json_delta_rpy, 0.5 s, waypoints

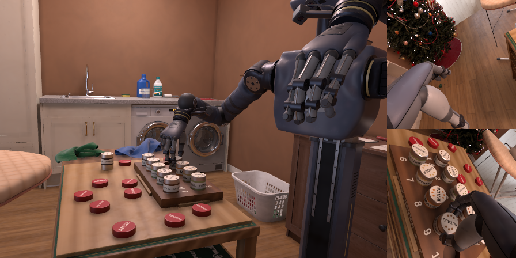R 369 -346 72, 0 0 -100, 92 39 0, 40, tips 16 18 124, 25 74 125, 6 73 125, -10 43 56, -22 42 51. L 545 225 302, 0 0 -100, -100 0 0, 96, tips 15 12 123, 21 -106 124, 4 -106 125, -13 -107 122, -28 -104 102. Base. Camera 956 428 334, -64 -75 -16, -76 65 4

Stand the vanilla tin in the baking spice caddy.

{"right": {"position": {"x": 9.1, "y": -12.5, "z": 17.9}, "grip": 0.58, "thumb": {"thumb_x": -1.0, "thumb_y": -6.1, "thumb_z": 0.1}, "index": {"index_x": -1.1, "index_y": 7.7, "index_z": 0.1}, "middle": {"middle_x": 0.2, "middle_y": 9.5, "middle_z": 0.0}, "ring": {"ring_x": 0.5, "ring_y": -2.6, "ring_z": 4.7}, "little": {"little_x": 0.0, "little_y": -1.3, "little_z": 5.2}}, "left": {"position": {"x": 0.1, "y": -0.1, "z": 0.0}}, "base": {"forward": -0.1, "left": 0.0, "turn_left": 0.0}}
